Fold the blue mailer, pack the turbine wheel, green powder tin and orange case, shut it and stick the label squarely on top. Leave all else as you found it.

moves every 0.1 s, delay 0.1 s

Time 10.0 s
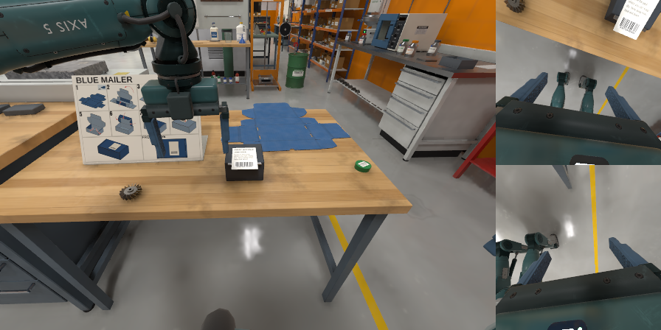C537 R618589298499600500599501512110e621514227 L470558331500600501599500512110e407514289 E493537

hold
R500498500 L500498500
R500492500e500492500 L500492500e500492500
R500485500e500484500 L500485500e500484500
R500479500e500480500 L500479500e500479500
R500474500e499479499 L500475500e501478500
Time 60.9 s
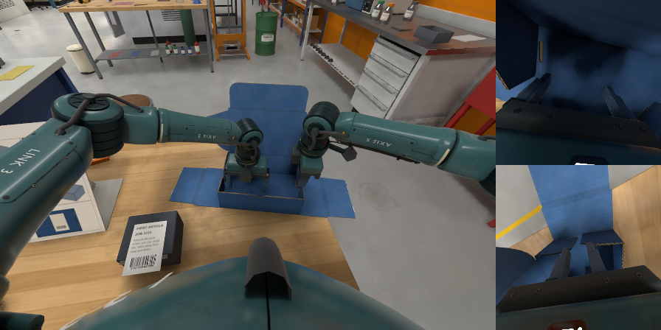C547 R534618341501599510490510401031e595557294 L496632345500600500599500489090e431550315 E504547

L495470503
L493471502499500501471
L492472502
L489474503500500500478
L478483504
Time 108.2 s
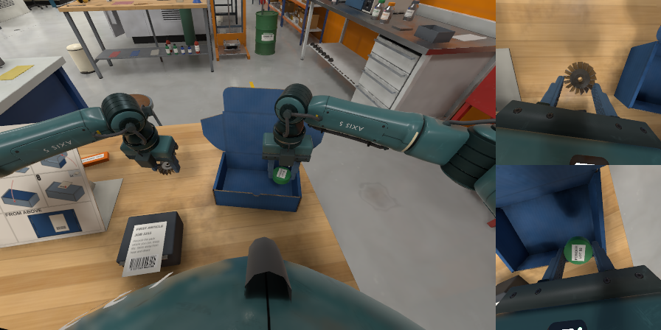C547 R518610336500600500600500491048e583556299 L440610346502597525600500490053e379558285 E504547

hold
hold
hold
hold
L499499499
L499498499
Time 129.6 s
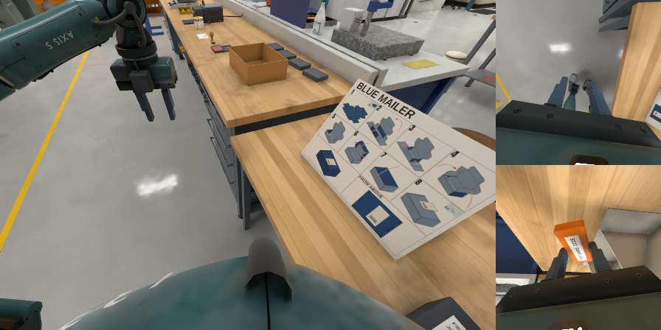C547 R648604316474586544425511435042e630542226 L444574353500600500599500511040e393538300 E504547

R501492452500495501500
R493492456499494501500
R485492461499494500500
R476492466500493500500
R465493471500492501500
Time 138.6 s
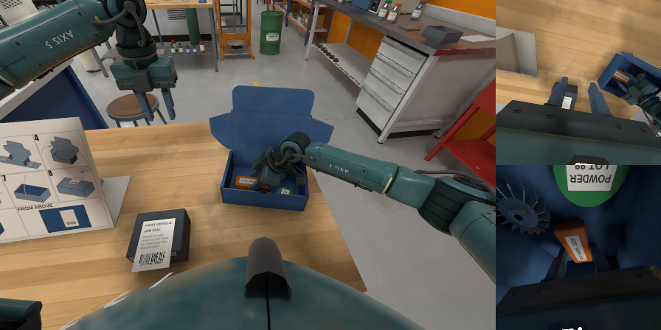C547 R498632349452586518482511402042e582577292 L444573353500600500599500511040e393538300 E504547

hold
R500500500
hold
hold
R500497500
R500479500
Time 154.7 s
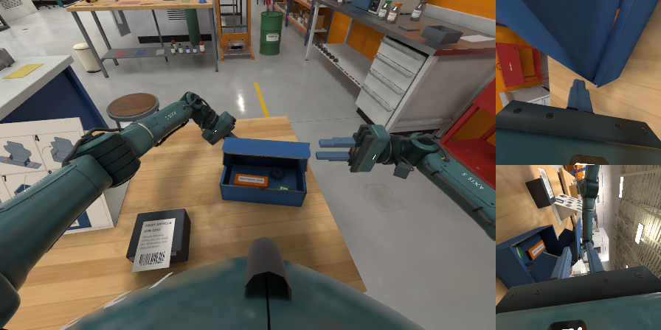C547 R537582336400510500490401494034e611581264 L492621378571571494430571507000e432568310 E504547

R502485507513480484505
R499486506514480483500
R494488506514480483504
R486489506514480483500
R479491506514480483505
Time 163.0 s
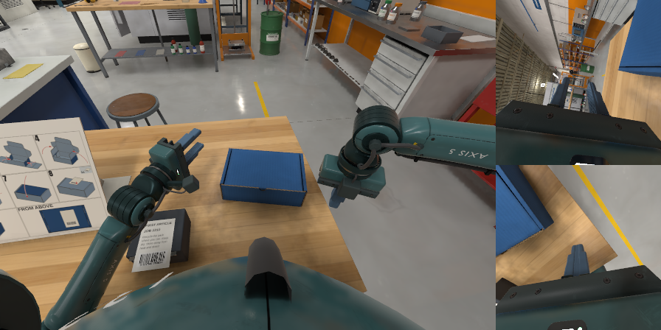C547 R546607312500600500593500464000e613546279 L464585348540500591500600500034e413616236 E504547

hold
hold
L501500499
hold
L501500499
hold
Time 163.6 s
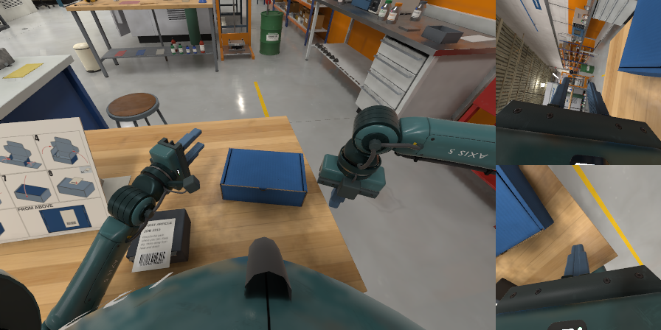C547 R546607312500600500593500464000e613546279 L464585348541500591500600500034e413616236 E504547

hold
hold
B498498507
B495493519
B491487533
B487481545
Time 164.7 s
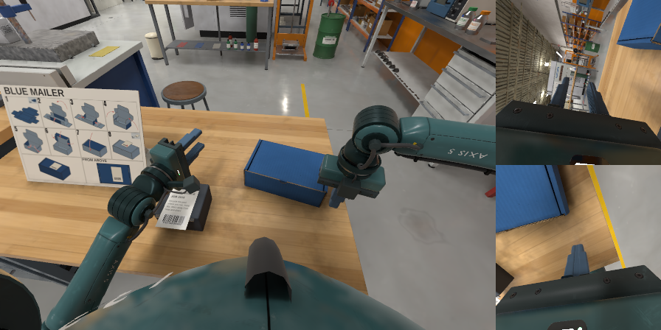C547 R546608312500600500593500464000e612546279 L464585348541500591500600500034e413616236 E504547

B482472569
B484475563
B486479553
B488483542
B492488530
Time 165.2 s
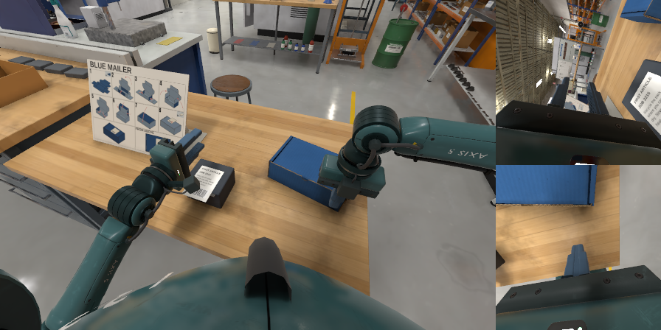C547 R546607312500600500593500464000e612546279 L464585348541500591500600500034e413616236 E504547

B496494516
hold
hold
hold
hold
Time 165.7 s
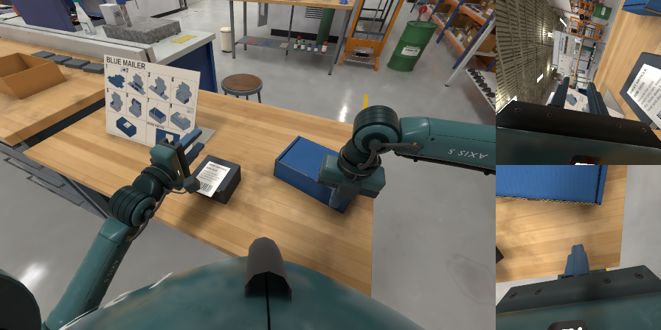C547 R546607312500600500593500464000e612546279 L464585348541500591500600500034e413616236 E504547

hold
L497511483e504500474
L494522465e507497449
L493525458e505491441
L493525460e499484445
L493526461e492478450
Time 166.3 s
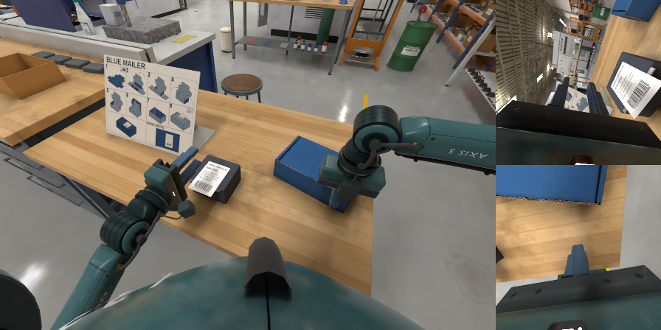C547 R546607312500600500593500464000e613546279 L462594334540501591500600500034e415612212 E504547

L493525463500501499500e485475458
L495515477
L498505493500500500500
hold
hold
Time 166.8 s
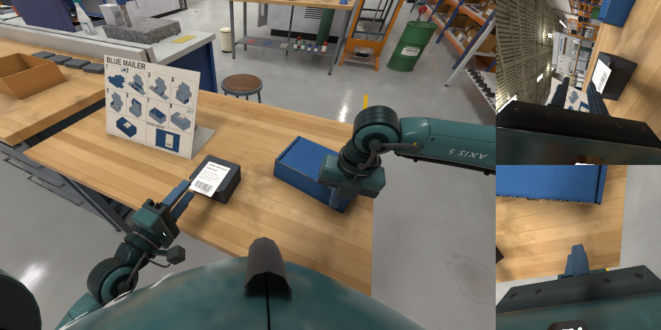C547 R546608312500600500593500464000e613546279 L459602321541500591500600500034e410605201 E504547

R518497511500508500500 L499520503500500500496
R537495522500515500500 L498538506500500500492
R545494527500518500500 L499536509
R544494526500518500500 L501524511500500500497
R544494526500518500500 L504514513
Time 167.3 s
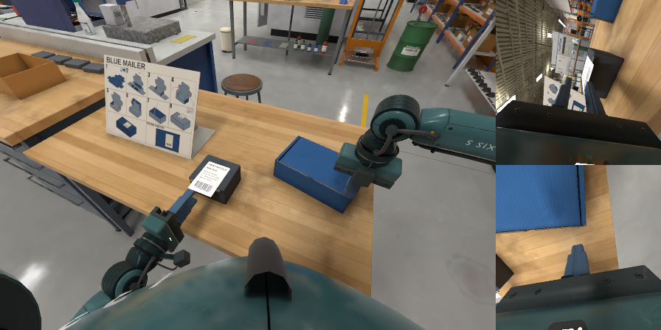C547 R558606320500600500585500448000e617545273 L459614324541500591500600500026e405605206 E504547

R544494526500518500500 L506506514500500500497
R544495526500518499500 L507502515
R541495525500517499500 L506501515
R525496515500511500500 L504500509
R508499505
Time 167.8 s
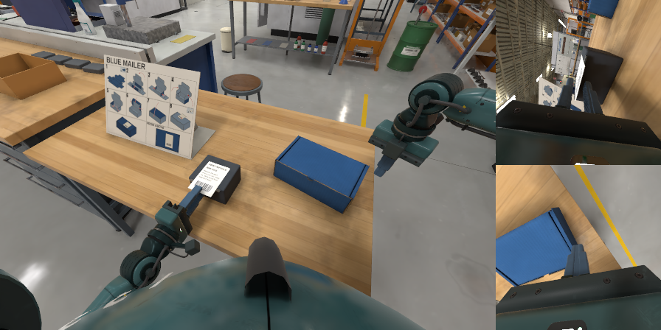C547 R583602335499600499562500421000e619544270 L462617332541500591500600500020e408610214 E504547

R500500500501500499500
L500500500500500500480
hold
L500500500
hold
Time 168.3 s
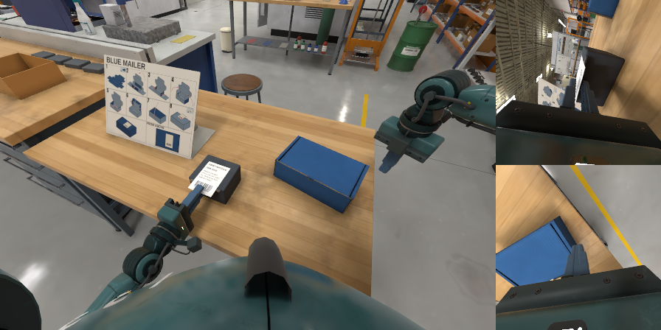C547 R584602336500600500561500421000e619544270 L463617332541500591500600500007e409610214 E504547

hold
hold
hold
Le497499501
hold
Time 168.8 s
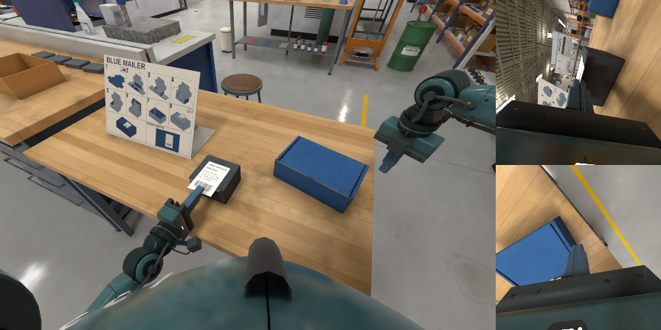C547 R584602336500600500561500421000e619544270 L463617332541500591501600500000e408610214 E504547

Le495499502
Le492498504
Le488496506
Le483494510
L499499500e481493511
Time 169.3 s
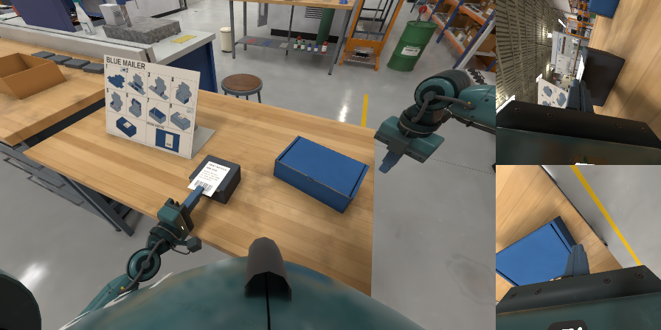C547 R584602336500600500561500421000e619544270 L463617332541500591501600500000e405609216 E504547

L499492499e498499499
L499484498e496497498
L498479496e478489508
L498477495e468483516
L500471491e467480517
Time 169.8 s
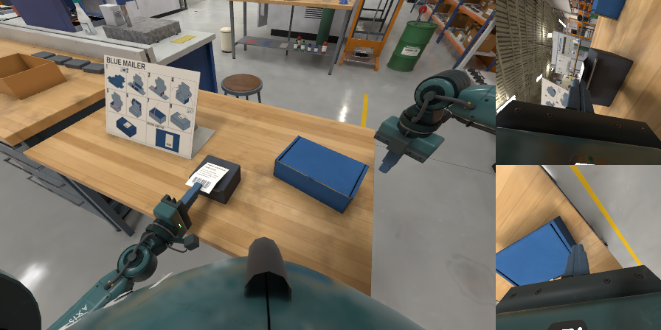C547 R584602336500600500561500421000e619544270 L462610331541500591500600500000e393603221 E504547

L505467489e471480518
L519477496499502501500e486492527
L534489505498503501500e503508536
L543496510498503501500
L547499512498504501500
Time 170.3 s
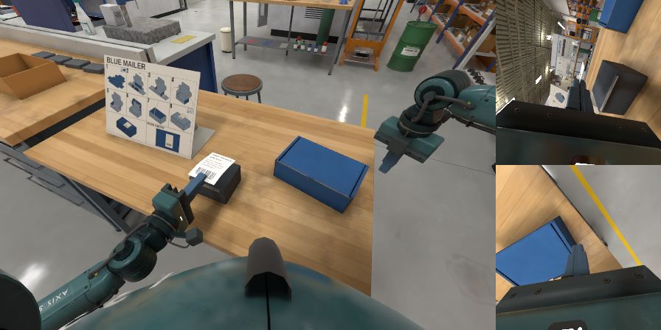C547 R584602336500600500561500421000e619544270 L470599329543501590499600499000e387600233 E504547

L549500513498504502500
L549501513498504502500
L549500512498504501500
L549500512498504501500
L549500513498504501500
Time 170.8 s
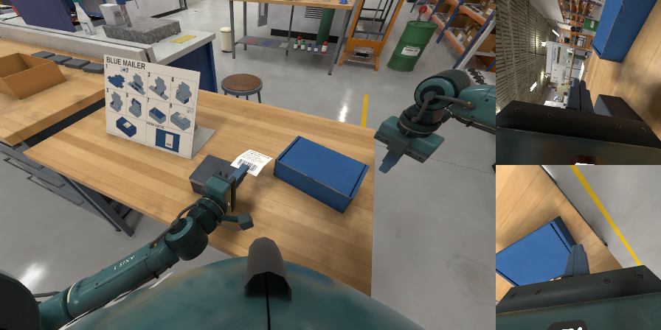C547 R584602336500600500561500421000e619544270 L497598336549506587497600495000e405610253 E504547

L549500513498504501500
L549500513498504501500
L548500513498504501500
L548500513498504501500
L549500513498504501500
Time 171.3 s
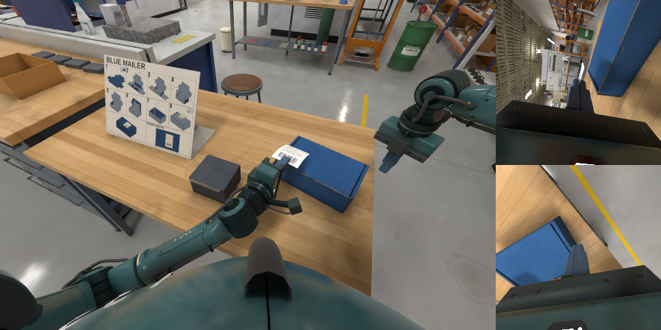C547 R584602336500600500561500421000e619544270 L527598344556510582494599492000e431612270 E504547

L548500513497504501500
L545500512497504501500
L527500507
L508500503
hold
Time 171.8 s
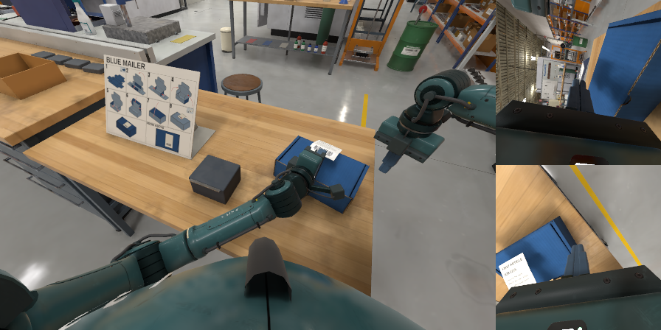C547 R584602336500600500561500421000e619544270 L547598349560514578491599489000e446608278 E504547

L499500500
R498501503 L500503500
R486503516 L500516500
R472506531e477500532 L499529500
R466508538e468500540 L499531501
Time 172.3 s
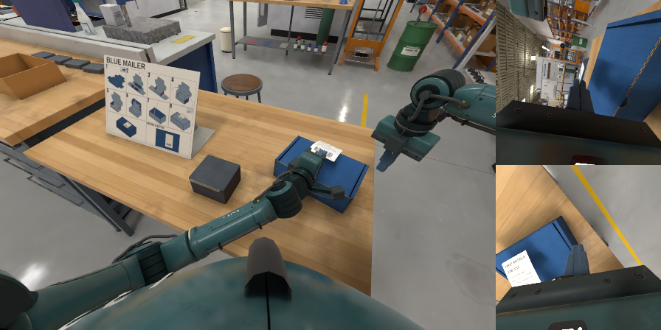C547 R580603340500600500561500421000e614544277 L548603349560514579491599489000e446610275 E504547

R465508539 L499525500
R466508537 L500517499
R467509536 L500511499
R474511529 L500505500
R483513519
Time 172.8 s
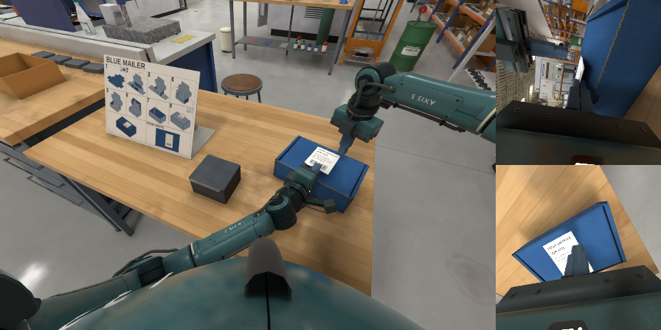C547 R561608361500600499561500421000e594547295 L547613349560514579491599489000e447612271 E504547

R493515509
R498516503
R500514500
R500512500
R500511500
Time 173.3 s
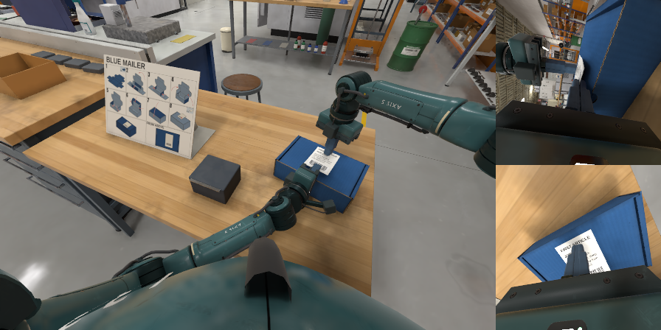C547 R558616364500600500561500421000e590550297 L547613349560514579491599489000e447612271 E504547

R500512500
hold
hold
L500501500
hold
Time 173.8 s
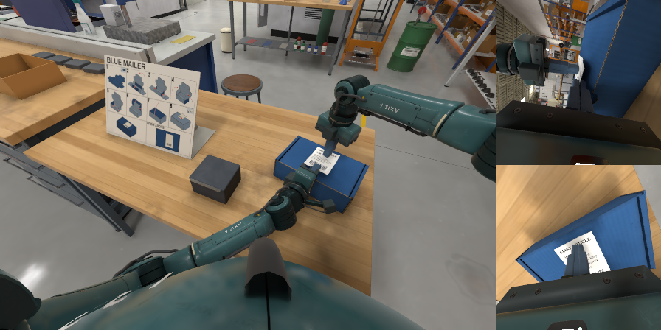C547 R558616365500600501561501420000e590551298 L548613350560514579492599489000e448612271 E504547

hold
L500499500500500500510
L500497500500500500518
L500495500
R500512500 L500496500
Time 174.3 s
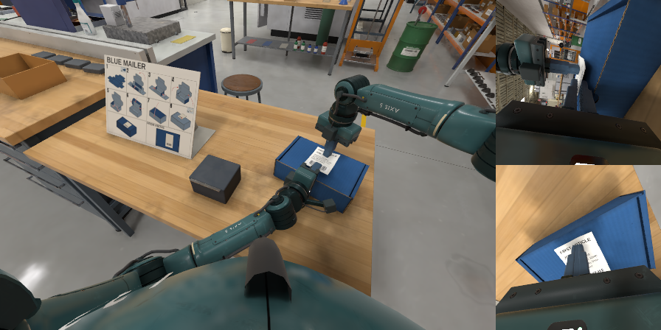C547 R558616365500600501561500420000e590551298 L548612350560514579492599489011e448612272 E504547

hold
L499500500
L495499495
L490498489e485502497
L486497488
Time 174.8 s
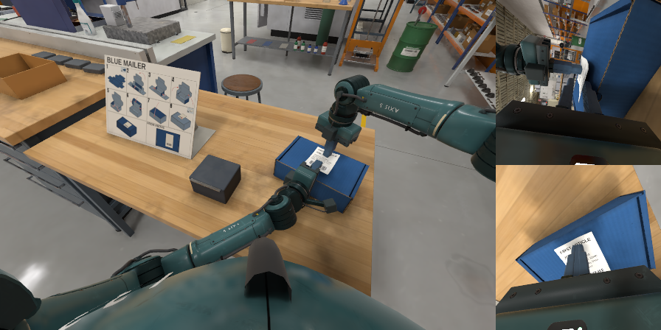C547 R558616365500600501561501420000e590551298 L546610347560514579492599489018e444612271 E504547

L482496494
L473491508
R500510500 L465485522
R500503500 L463482530
R499495498 L465483533
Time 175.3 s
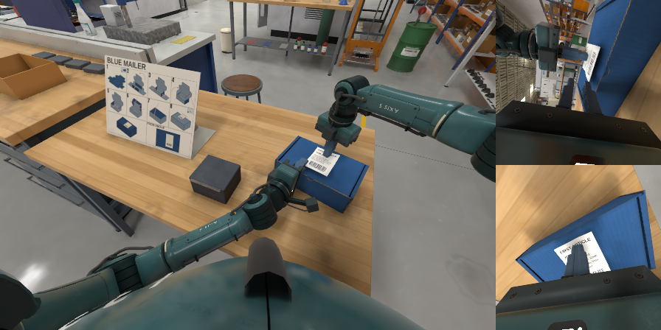C547 R558616365501600501561500420000e590551298 L531605350560514579492599489018e429609276 E504547

R491493488 L469485537
R483495478 L472486540
R486503481 L475488543
R493510491 L477490545
R498513497 L478490546
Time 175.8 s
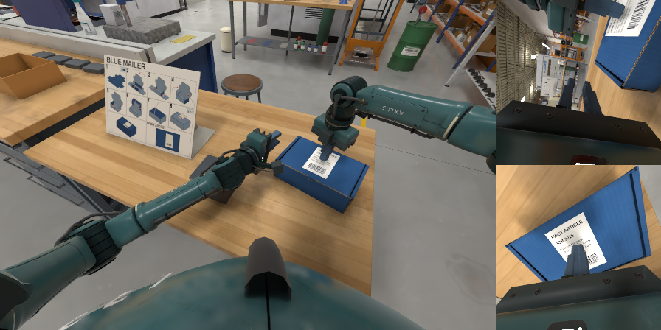C547 R553616357500600500561500421000e594550295 L516597371560514578492599489018e418597289 E504547

R499511499 L479490542
R499512499 L487494526
L496499509
L500502502
R499510499
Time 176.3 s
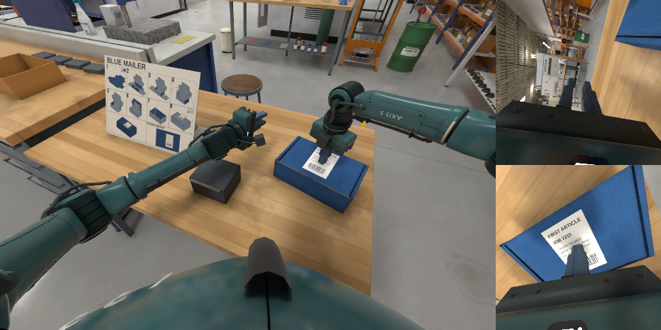C547 R553617357501600501560501420000e594551296 L509593385561514578492599489018e416590295 E504547

R499502499
R498494497
R489492486
R483495478
R486504482 L500499499
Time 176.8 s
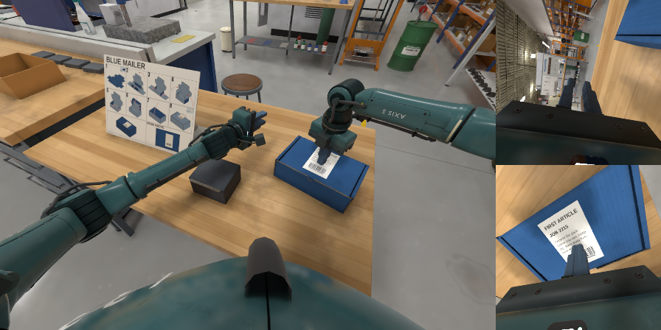C547 R549614351500600500561500421000e595550294 L509593385561514578492599489018e416590295 E504547

R493511491
R498514497
R499512499
R500512499
R500513499
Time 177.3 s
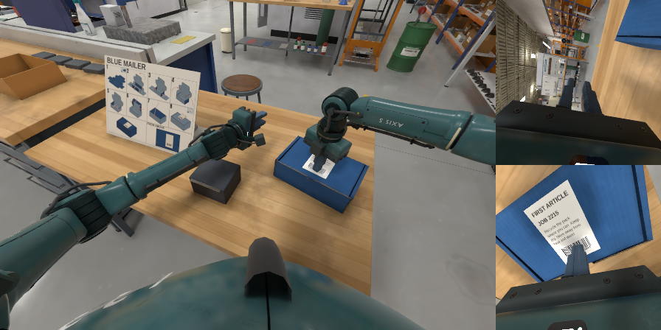C547 R547617350500600501561501420000e596551294 L509593385561514578492599489018e416590295 E504547

hold
R500511499
R500501499
R502489498
R510474491499501501500
R521466483500504500510
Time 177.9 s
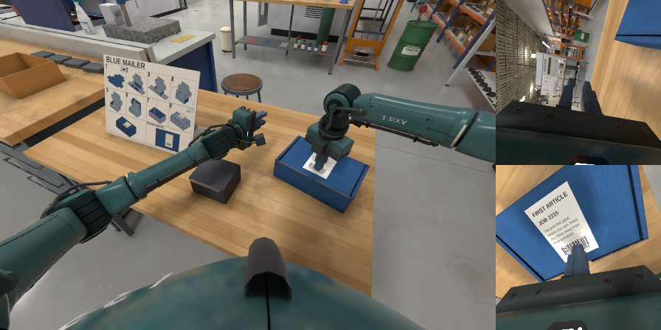C547 R549611347500600500560500420000e598548292 L509593385561514578492599489018e416590295 E504547

R531476475500512500500
R536490470500520500517
R540497467500524500500
R540498466500525500507
R540498465500525500500e529495458
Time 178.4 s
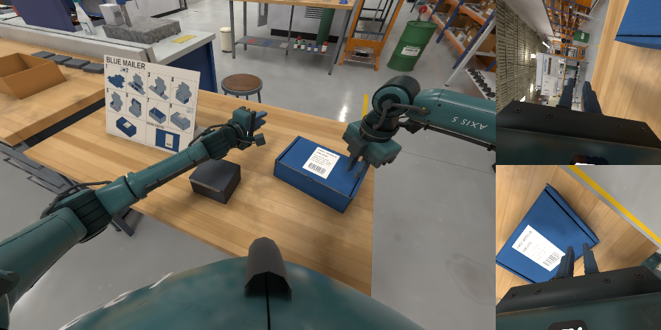C547 R568605331500600501528500404024e616545274 L509593385561514578492599489018e416590295 E504547

R541499465500524500508e526495455
R541498465500524500500
R541498466499524500508
R541499466499524500500
R538499468499523500500
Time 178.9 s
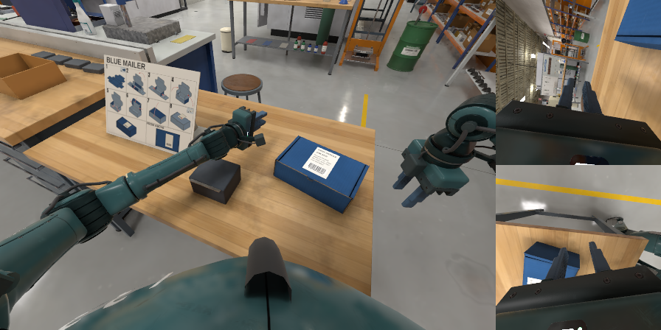C547 R591604312500600500482500402040e628544247 L509593385561514578492599489018e416590295 E504547

R523499480500514500500
R507500493
hold
hold
hold
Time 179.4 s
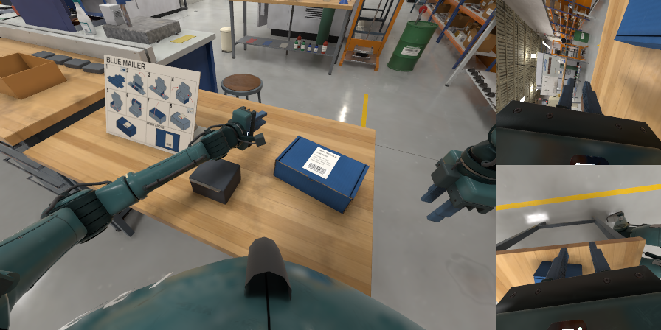C547 R597604307500600500470500405040e630543240 L509593385560514578492599489018e416590295 E504547

hold
hold
hold
hold
hold
